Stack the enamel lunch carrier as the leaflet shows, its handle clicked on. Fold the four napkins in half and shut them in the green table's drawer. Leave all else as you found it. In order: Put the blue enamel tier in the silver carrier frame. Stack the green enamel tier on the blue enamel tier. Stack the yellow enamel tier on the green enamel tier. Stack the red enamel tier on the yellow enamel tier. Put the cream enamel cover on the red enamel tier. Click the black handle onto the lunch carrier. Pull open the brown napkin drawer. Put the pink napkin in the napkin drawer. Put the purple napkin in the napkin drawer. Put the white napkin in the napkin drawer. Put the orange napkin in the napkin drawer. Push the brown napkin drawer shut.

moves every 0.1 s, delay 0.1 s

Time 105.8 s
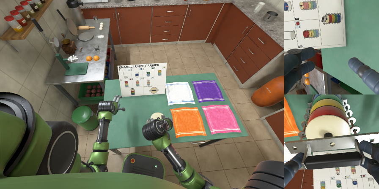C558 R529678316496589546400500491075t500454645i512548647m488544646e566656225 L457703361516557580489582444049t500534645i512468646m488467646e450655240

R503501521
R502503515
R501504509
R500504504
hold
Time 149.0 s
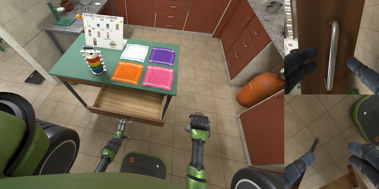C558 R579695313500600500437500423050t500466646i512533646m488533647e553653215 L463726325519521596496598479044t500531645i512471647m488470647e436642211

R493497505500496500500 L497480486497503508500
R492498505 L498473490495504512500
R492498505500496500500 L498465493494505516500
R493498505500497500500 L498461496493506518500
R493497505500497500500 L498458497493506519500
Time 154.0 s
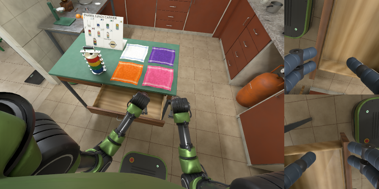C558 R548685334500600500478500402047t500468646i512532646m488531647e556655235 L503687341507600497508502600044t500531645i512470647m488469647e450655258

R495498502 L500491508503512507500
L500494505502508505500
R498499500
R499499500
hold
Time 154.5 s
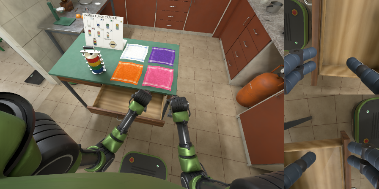C558 R547685335500600500480500402047t500468646i512532646m488531647e556655236 L503685344500600500519500598044t500531645i512470647m488469647e451654260

hold
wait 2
B505501500
B513501500
B522502500
R500501502500499500500 B531503500
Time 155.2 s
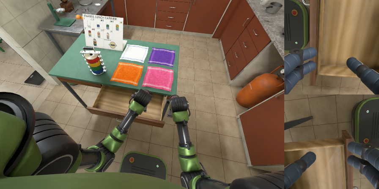C557 R547685338500600500480500402047t500468646i512532646m488531647e556655241 L503685347500600500519500598044t500531645i512470647m488469647e452655264

B540504500
B548504500
B553505501
B558505501
B561506501
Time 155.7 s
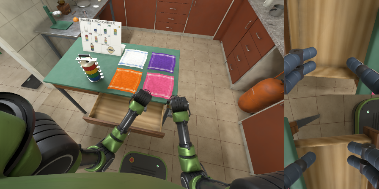C558 R550687339500600500479500402047t500468646i512532646m488531647e557657241 L506687349500600500521500598044t500531645i512470647m488469647e453656266

B563506500
B564506500
B563505500
B561505500
B557506500
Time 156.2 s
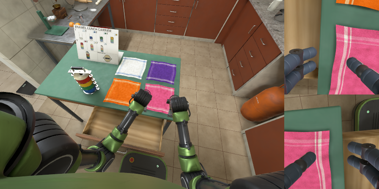C558 R548688339500600500480500402047t500468646i512532646m488531647e556658239 L504688348500600500520500598044t500531645i512470647m488469647e451658264

B552505500
B546504501
B538503501
B530503500
B521502500
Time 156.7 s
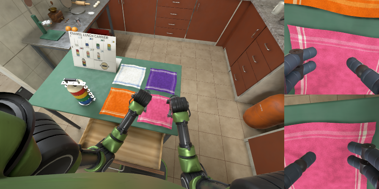C558 R556690334500600500479500402047t500468646i512532646m488531647e563660234 L512690344500600499521500598044t500531645i512470647m488469647e458660260

B512501500
hold
hold
hold
hold
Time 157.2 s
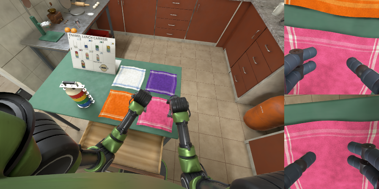C558 R550687333500600500481500402047t500468646i512532646m488531647e559657235 L506687343500600500519500598044t500531645i512470647m488469647e454657259

hold
R500502501 L500502501
R500503500t500501500m500499500 L500503500
R500509499i500499501 L500509499
R500515500 L501515501
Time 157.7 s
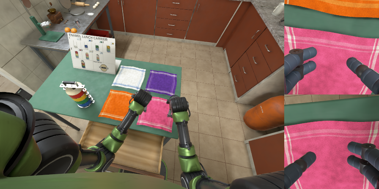C557 R549685337500600500480500402046t500468646i512532646m488530647e557654238 L505686347500600500520500598044t500531645i512470647m488469647e452654262

R501521502i500499500 L501521502
R501524503t500501500 L502524504m500501500
R501525503500501500500i500499500 L502524504
R501523502 L501523503
R501518501 L501518502
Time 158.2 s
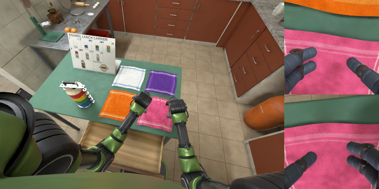C557 R549695339500600499480500402044t500469646i512530647m488530647e557654237 L506695348500600499520500598044t500531645i512470647m488470647e452654262

R501513500 L500514501
R500510500 L500509500
R500508500 L500507499
R500507500 L500506499
R500506499 L500506499500501500500
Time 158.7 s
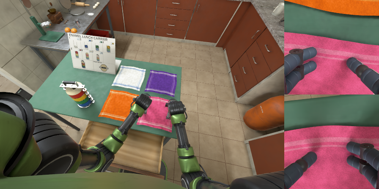C557 R550700339500600500480500402044t500469646i512530647m488530647e557654237 L506700349500600500520500598044t500531645i512470647m488470647e452654262

R500505499 L500506499
R499505499 L499506499
hold
R499502499
hold
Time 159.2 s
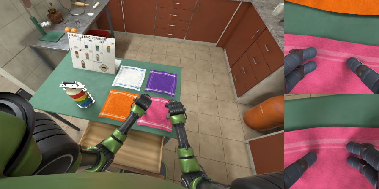C557 R550701339500600500480500402044t500469646i512530647m488530647e557654237 L506702349500600500521500598044t500531645i512470647m488470647e452654262

R500502499
Lm500499500
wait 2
R499503499t500499500i500499500 L500502499
Rt500501500m500499500 L500503499
Rt500509498i500493499m500493499 Lt500489498i500508499m500508499
Rt500517495i500487497m500487497 Lt500478493i500517496m500517496
R500503499t500524492i500481495m500481495 Lt500470488i500524493m500524493
Rt500494502i500501501m500501501 L500503501t500507502i500499501m500497501
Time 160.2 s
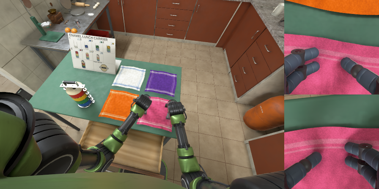C557 R549702340500600499480500402020t500484641i512522645m488520644e557654238 L506702349500600499520501598012t500512640i512482644m488484643e452654263

Rt500487504
Ri500511503m500512503
R500500498t500492502i500510502m500510502 L500500498t500511503i500487503m500488503
Rt500495501i500509502m500509502 Lt500509502i500488502m500490502
Rt500495501i500508502m500508502 Lt500508502i500489502m500490502
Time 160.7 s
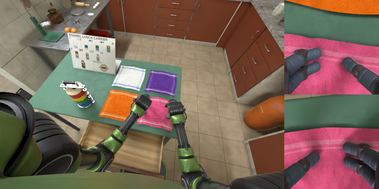C557 R550702340500600500480500402037t500472645i512526646m488526646e557654237 L506702349500600500521500598035t500527645i512475646m488475646e452654263

Ri500507501m500507501 Lt500507502i500491502
Ri500507501m500507501 Lm500492502
Lt500506501
L499503498m500495501
hold
Rt500501500i500501500m500501500 Lt500499500i500499500m500499500
R499503498t500509498i500494499m500494499 L499504498t500491498i500506499m500506499
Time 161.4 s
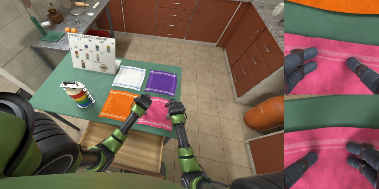C557 R550701340500600500480500402042t500470646i512529647m488530647e557654237 L506702349500600500521500598043t500531646i512471647m488471647e452654263

Rt500515495i500488497m500488497 L499505498t500484495i500511497m500511497
R500504498t500518494i500486496m500486496 Lt500481494i500514496m500514496
Rt500494502i500501501m500500501 Lt500488496i500512497m500512497
Ri500507502m500505502 Lt500511504i500495502m500497502
R500501500i500510503m500508503 Lt500515505
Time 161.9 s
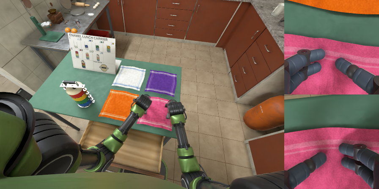C557 R550702340500600500480500402027t500478644i512521645m488523645e558654238 L506702349500600499521501598018t500515642i512482644m488478644e452654263

Rt500492502i500508502m500508503 Lm500492503
R500500500t500493501i500508502m500508502 L500500499t500509502i500492502m500493503
Rt500493501m500508502 Lt500509502i500492502m500493503
Ri500507502m500509502 Lt500509501m500492502
Rt500495501i500506501 Lt500506501i500494501
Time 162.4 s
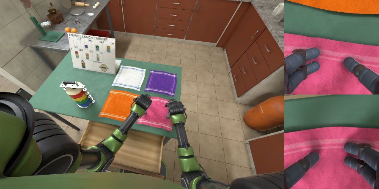C557 R550701340500600500480500402040t500470646i512528647m488527647e557654238 L506702350500600500521500598038t500529646i512473647m488475647e452654263

Lm500492501
Rt500504500i500496500m500497500 Lt500497501i500503501m500503501
Rt500506500i500495500m500495500 Lt500495500i500505500m500505500
Ri500494500m500494500 Lt500494500
Rt500506500i500494500m500494500 Lt500493499i500506499m500507499
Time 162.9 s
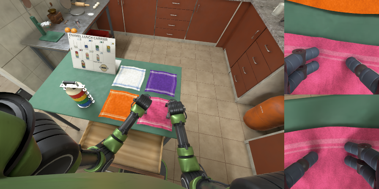C557 R550701340500600500480500402036t500473646i512526647m488525647e557654238 L506701349500600500521500598037t500529646i512474647m488475647e452654263

Rt500506499i500494499m500494499 Lt500493499i500506499m500507499
Rt500507499i500493499m500493499 Li500505500
Rt500506499 Lt500494500i500505500m500502500
Rt500505500i500495500m500499500 Lt500495500i500504500
Rt500504500i500495500 Lt500495500i500505500
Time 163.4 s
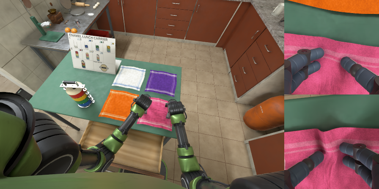C557 R550701340500600499480499402023t500481645i512519646m488524647e557654238 L506702349500600499521500598025t500521646i512482647m488476647e452654263

Rt500504500 Lt500494500i500505500
Rt500505500i500495500 Lt500494500i500505500
Rt500505500i500495500 Lt500494500i500505500m500502499
Rt500505500i500495500 Lt500499499i500505500
Rt500505500i500495500 Li500505500
